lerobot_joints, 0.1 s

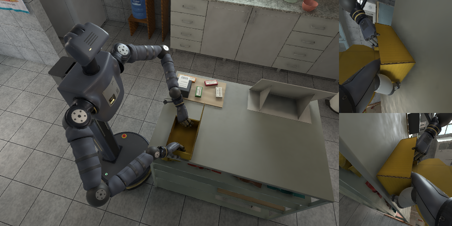R joints 55 50 -87 112 27 -31 -14, 524 -109 893, 66 -7 -75, 8 100 -2, 5, tips 14 38 123, 21 58 124, 4 59 125, -13 59 121, -28 59 109. L joints 53 52 -84 112 31 -29 -19, 527 122 893, 65 5 -76, -8 100 1, 6, tips 15 -38 123, 21 -58 125, 4 -59 125, -12 -60 122, -27 -63 109. Torso joints 759. Base. Camera 586 -565 2002, -15 54 -83, 96 28 1
{"right_j1.pos": 55.4, "right_j2.pos": 50.0, "right_j3.pos": -87.0, "right_j4.pos": 112.3, "right_j5.pos": 26.6, "right_j6.pos": -31.5, "right_j7.pos": -13.6, "right_grip.pos": 5, "right_thumb_x.pos": 14.0, "right_thumb_y.pos": 38.2, "right_thumb_z.pos": 123.0, "right_index_x.pos": 21.0, "right_index_y.pos": 57.7, "right_index_z.pos": 124.1, "right_middle_x.pos": 3.7, "right_middle_y.pos": 58.5, "right_middle_z.pos": 124.8, "right_ring_x.pos": -12.7, "right_ring_y.pos": 59.0, "right_ring_z.pos": 121.3, "right_little_x.pos": -27.7, "right_little_y.pos": 58.5, "right_little_z.pos": 109.0, "left_j1.pos": 53.0, "left_j2.pos": 52.0, "left_j3.pos": -83.8, "left_j4.pos": 111.6, "left_j5.pos": 30.9, "left_j6.pos": -29.0, "left_j7.pos": -18.8, "left_grip.pos": 7, "left_thumb_x.pos": 14.8, "left_thumb_y.pos": -37.5, "left_thumb_z.pos": 123.4, "left_index_x.pos": 20.6, "left_index_y.pos": -58.2, "left_index_z.pos": 124.7, "left_middle_x.pos": 3.9, "left_middle_y.pos": -59.4, "left_middle_z.pos": 124.7, "left_ring_x.pos": -12.2, "left_ring_y.pos": -60.5, "left_ring_z.pos": 121.6, "left_little_x.pos": -27.4, "left_little_y.pos": -62.9, "left_little_z.pos": 109.1, "t1.pos": 758.7, "forward.pos": 0.0, "left.pos": 0.0, "turn_left.pos": 0.0}

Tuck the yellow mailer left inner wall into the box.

{"right_j1.pos": 55.1, "right_j2.pos": 50.1, "right_j3.pos": -86.8, "right_j4.pos": 112.2, "right_j5.pos": 26.1, "right_j6.pos": -31.0, "right_j7.pos": -13.5, "right_grip.pos": 7, "right_thumb_x.pos": 14.0, "right_thumb_y.pos": 36.4, "right_thumb_z.pos": 123.1, "right_index_x.pos": 21.1, "right_index_y.pos": 59.4, "right_index_z.pos": 124.3, "right_middle_x.pos": 3.6, "right_middle_y.pos": 60.2, "right_middle_z.pos": 125.0, "right_ring_x.pos": -12.5, "right_ring_y.pos": 60.6, "right_ring_z.pos": 121.3, "right_little_x.pos": -27.8, "right_little_y.pos": 60.1, "right_little_z.pos": 109.1, "left_j1.pos": 52.8, "left_j2.pos": 52.0, "left_j3.pos": -83.7, "left_j4.pos": 111.5, "left_j5.pos": 30.5, "left_j6.pos": -28.6, "left_j7.pos": -18.8, "left_grip.pos": 9, "left_thumb_x.pos": 14.8, "left_thumb_y.pos": -35.8, "left_thumb_z.pos": 123.4, "left_index_x.pos": 20.6, "left_index_y.pos": -59.7, "left_index_z.pos": 124.8, "left_middle_x.pos": 3.9, "left_middle_y.pos": -60.9, "left_middle_z.pos": 124.8, "left_ring_x.pos": -12.2, "left_ring_y.pos": -62.0, "left_ring_z.pos": 121.6, "left_little_x.pos": -27.4, "left_little_y.pos": -64.4, "left_little_z.pos": 109.1, "t1.pos": 758.7, "forward.pos": 0.0, "left.pos": 0.0, "turn_left.pos": 0.0}
